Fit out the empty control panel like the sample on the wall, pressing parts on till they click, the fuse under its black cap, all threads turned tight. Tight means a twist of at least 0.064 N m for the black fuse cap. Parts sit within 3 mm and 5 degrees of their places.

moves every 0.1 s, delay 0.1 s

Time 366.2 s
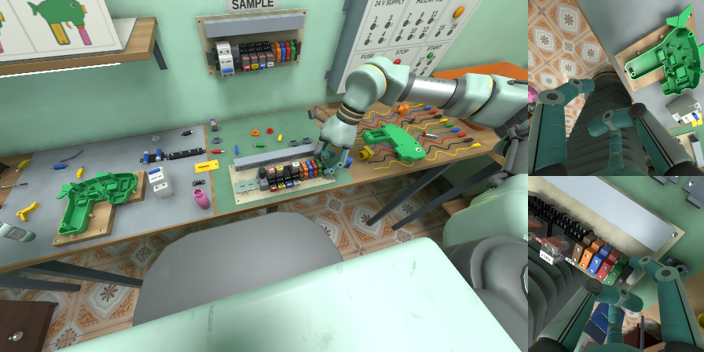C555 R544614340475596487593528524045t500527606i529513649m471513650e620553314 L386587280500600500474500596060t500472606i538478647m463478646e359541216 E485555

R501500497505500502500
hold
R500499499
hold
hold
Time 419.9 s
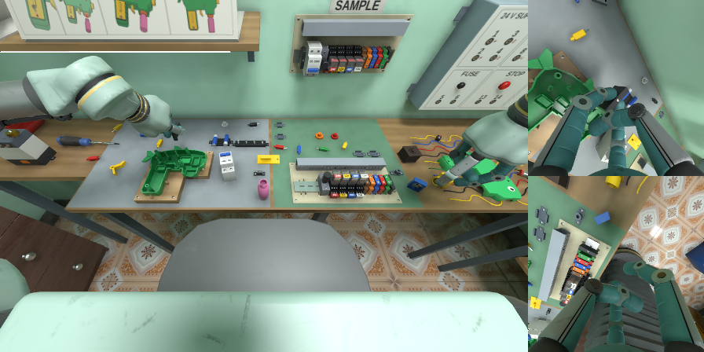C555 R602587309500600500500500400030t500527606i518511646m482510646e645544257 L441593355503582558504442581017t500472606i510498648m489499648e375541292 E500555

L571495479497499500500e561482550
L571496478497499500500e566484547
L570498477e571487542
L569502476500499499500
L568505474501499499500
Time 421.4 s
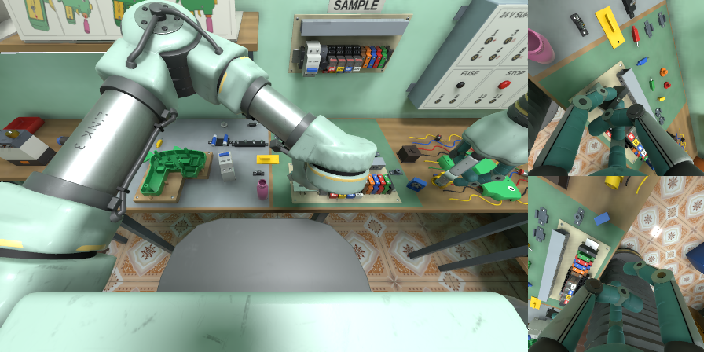C555 R601587309500600500500500400030t500527606i518511646m482510646e644544257 L529605325501582557499443582017t500472606i510498648m489499648e471536324 E500555

L500513499
hold
hold
hold
hold
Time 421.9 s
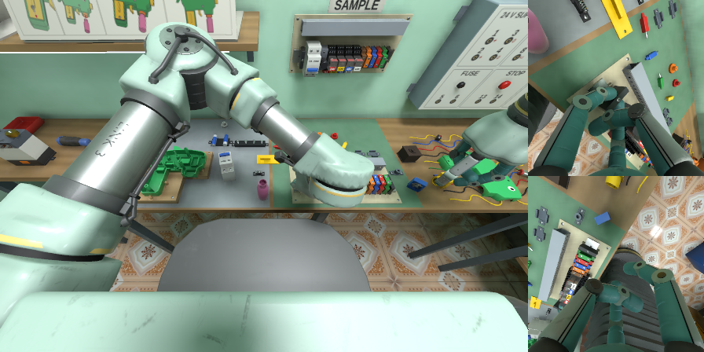C555 R601587309500600500500500400030t500527606i518511646m482510646e644544257 L530610325501582557498443582017t500472606i510498648m489499648e472538324 E500555

hold
hold
hold
L498499499
hold
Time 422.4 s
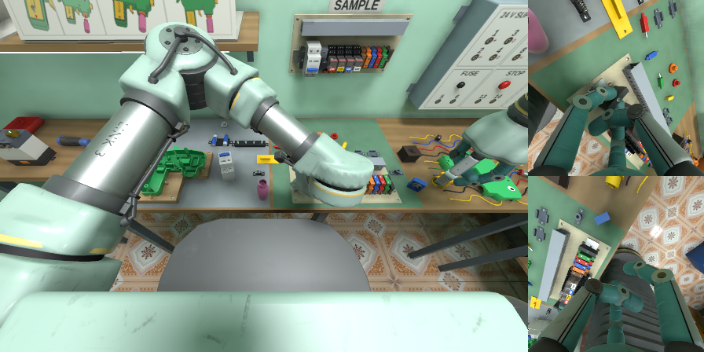C555 R601587309500600500500500400030t500527606i518511646m482510646e644544257 L530610325501582557498443582017t500472606i510498648m489499648e472538324 E500555

hold
hold
L498498499501501501500
L497498498502501501500
hold
L498499499
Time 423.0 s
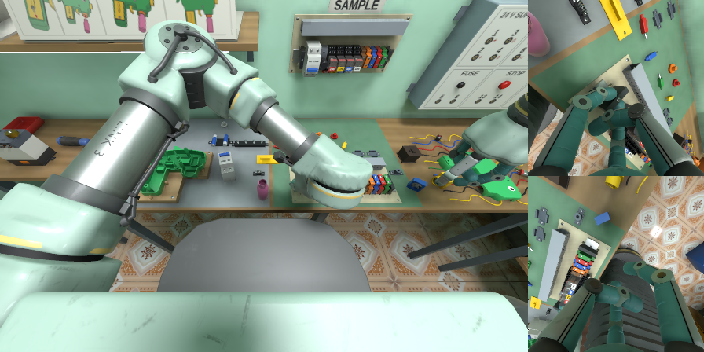C555 R601587309500600500500500400030t500527606i518511646m482510646e644544257 L529610325501582558500442582016t500472606i510498648m489499648e472538324 E500555

L499502500
L499504500
L499505499
L499504499
L499504499
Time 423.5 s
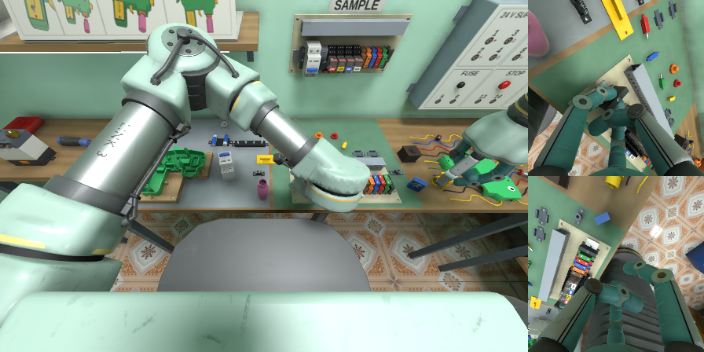C555 R601587309500600500500500400030t500527606i518511646m482510646e644544257 L529612325501581558500442581017t500472606i510498648m489499648e472539324 E500555

L499504499
L499503498
L499502497501500500500
L499502496504500500500
L499503496507500500500
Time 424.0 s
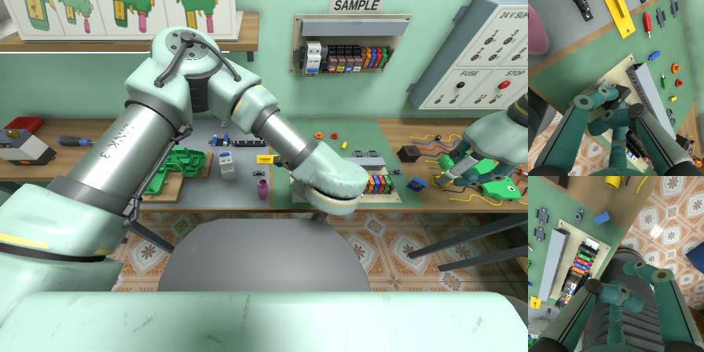C555 R601587309500600500500500400030t500527606i518511646m482510646e644544257 L530613324501580560500440580016t500472606i509501647m488501647e474539324 E500555

L499504496508500500500
L498504496507500500500
hold
hold
hold
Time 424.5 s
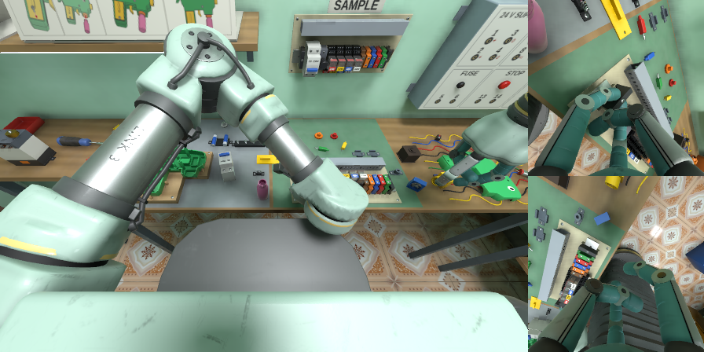C555 R601587309500600500500500400030t500527606i518511646m482510646e644544257 L529614324501575567499433575017t500472606i508503646m487503647e478538322 E500555

hold
L498499498
L498497497500500501500
L498495497
L499494496
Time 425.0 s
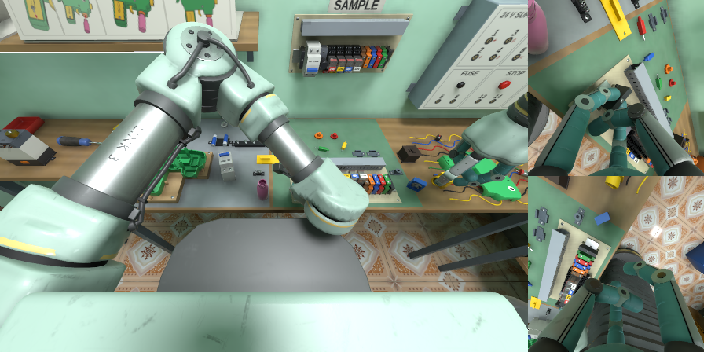C555 R601587309500600500500500400030t500527606i518511646m482510646e644544257 L529613324501575567500433575016t500472606i508502646m488501648e478538322 E500555

hold
hold
hold
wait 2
L499497501496500496500e490500503
L499496502492500492500e478500507
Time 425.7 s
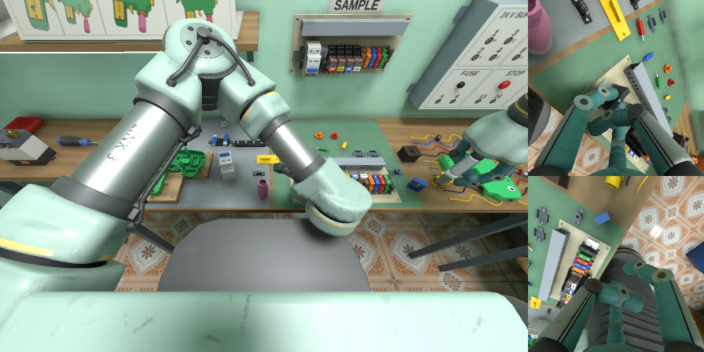C555 R601587309500600500500500400030t500527606i518511646m482510646e644544257 L529612323501575566500434575016t500472606i509500647m488500648e478537322 E500555

L498495504490500490500
L498496504490500490500
L498497503493500493500
hold
hold
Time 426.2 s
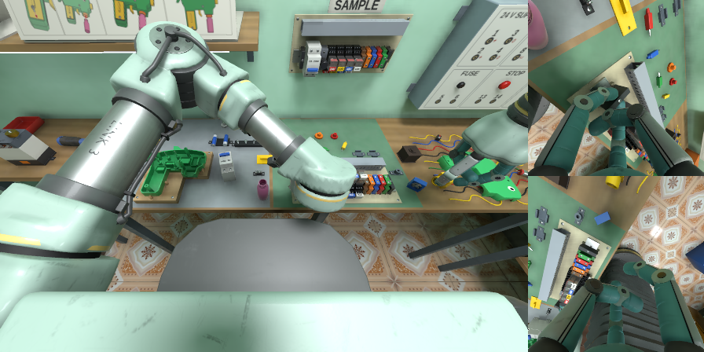C555 R601586309500600500500500400030t500527606i518511646m482510646e645544257 L530611324511582556492445583016t500472606i509500647m488499648e467539325 E500555

hold
hold
L499499499
hold
hold
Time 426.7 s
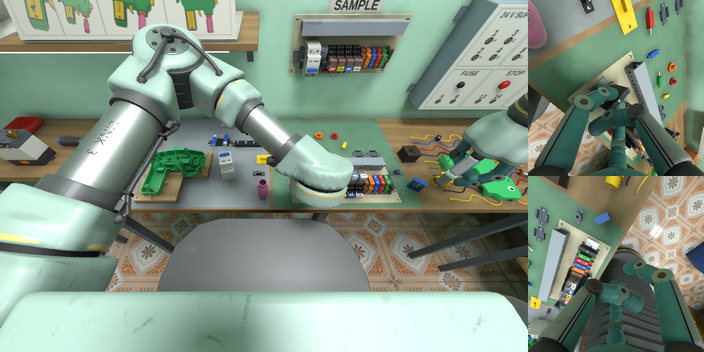C555 R601587309500600500500500400030t500527606i518511646m482510646e644544257 L530611324511582556492445583016t500472606i509500647m488499648e466539325 E500555

hold
L499499499
L499501499501499501500
L499502499
L499502499
L499502499
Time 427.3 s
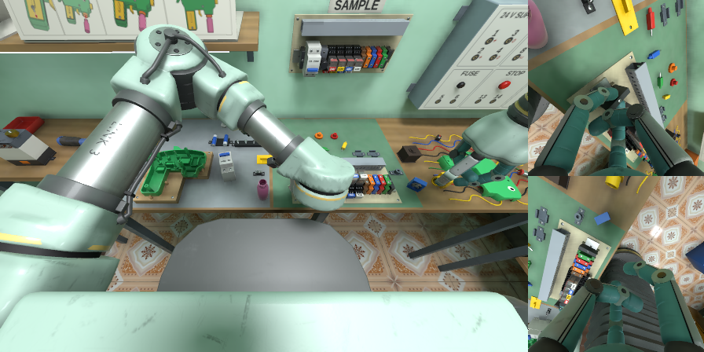C555 R601587309500600500500500400030t500527606i518511646m482510646e644544257 L529612325509582557492444582016t500472606i509500647m488499648e468539325 E500555

L499502499
L499502499
L499502499
hold
L499501498
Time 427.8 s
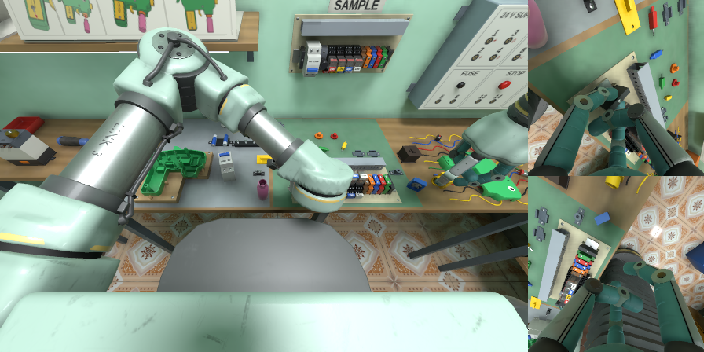C555 R601587309500600500500500400030t500527606i518511646m482510646e644544257 L529613324509582557492444582016t500472606i509500647m488499648e468540325 E500555

L499500497502500500500
L499501495505500499500
L499501496508500499500
L499502496508500500500
L499501498506500500500
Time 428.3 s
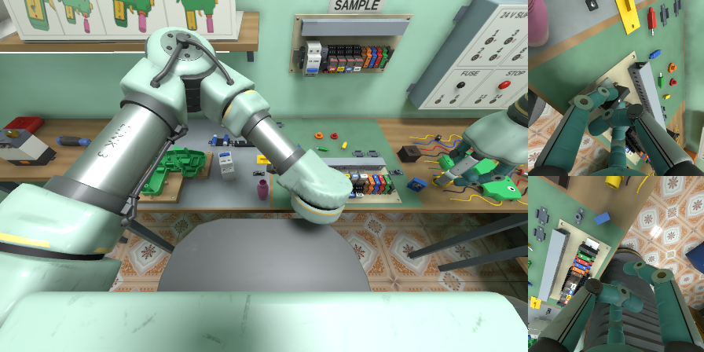C555 R601587309500600500500500400030t500527606i518511646m482510646e644544257 L529614324510577563491438578016t500472606i509500647m488499648e472540324 E500555

hold
hold
L499499499
hold
hold
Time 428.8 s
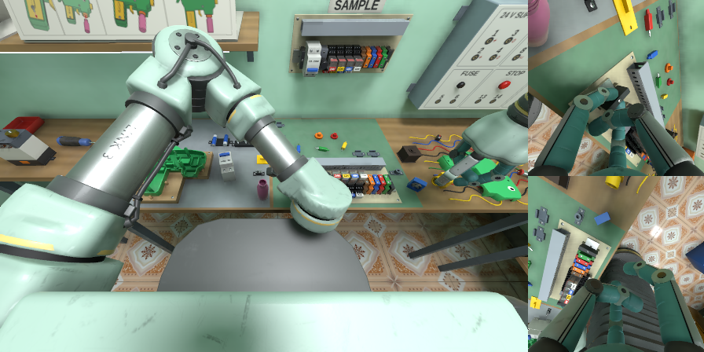C555 R601587309500600500500500400030t500527606i518511646m482510646e644544257 L529615323510576564491436576016t500472606i509500647m488499648e473539324 E500555

hold
Li505496500m495496500
Lt500501498i509495499m491495499
hold
Li509495499m490494500
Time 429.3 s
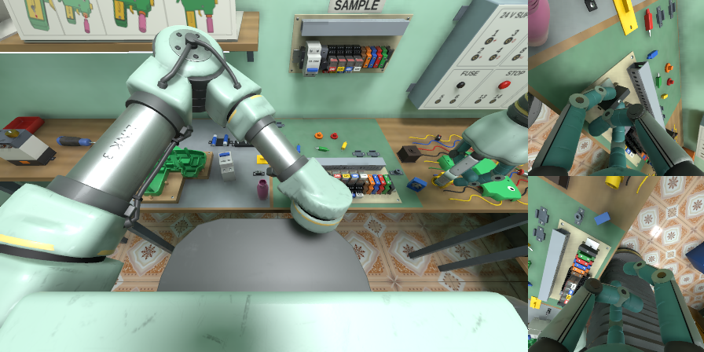C555 R601587309500600500500500400030t500527606i518511646m482510646e644544257 L529615323510576564491436576025t500473605i515496646m482496647e473539324 E500555

Li507493501m496495501
Li504494501m500495500
Lt500500501i501496501
Li499498500m502498499
Lt500499501
hold
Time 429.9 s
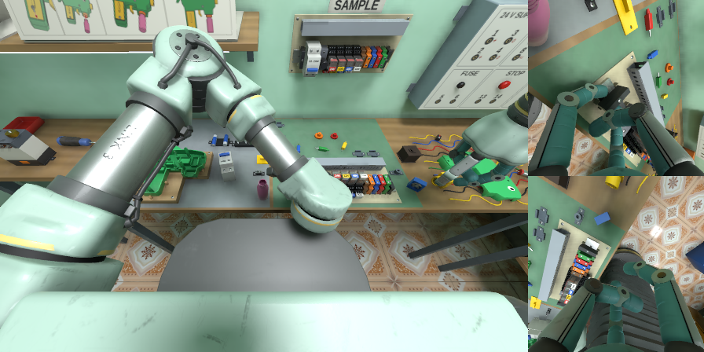C555 R601587309500600500500500400030t500527606i518511646m482510646e644544257 L529615323510576564491436576032t500473605i520489647m480490647e473539324 E500555

Lt500500501m500499500
hold
hold
L499488499
L498478499499498499500
L494473498492489492500e483483501
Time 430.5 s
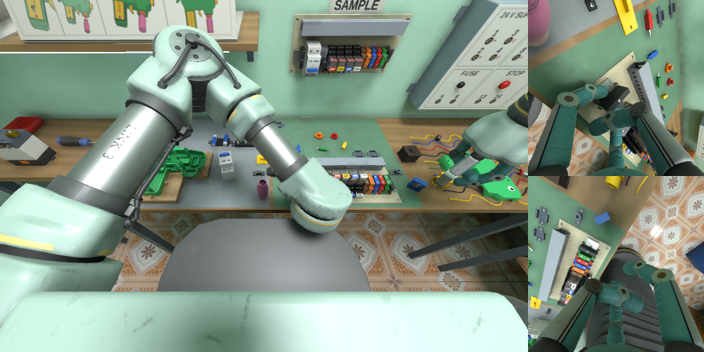C555 R601587309500600500500500400030t500527606i518511646m482510646e644544257 L529614323510576564491436577032t500473606i520489646m480489647e473539324 E500555

L490476496484477484500e469496507
L489481498477466479500
L491486500474460479500
L495491502474456482500
L498494503475454485500
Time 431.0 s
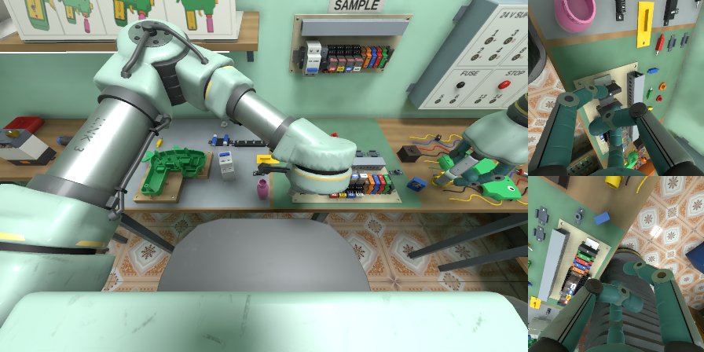C555 R601586309500600500500500400030t500527606i518511646m482510646e644544257 L526604323507589544445467576032t500473606i520489646m480489647e459542327 E500555

L501497503475453488500
L502500504476452491500
L502504504478454495500
L503508504481458498500
L502511503487469499500
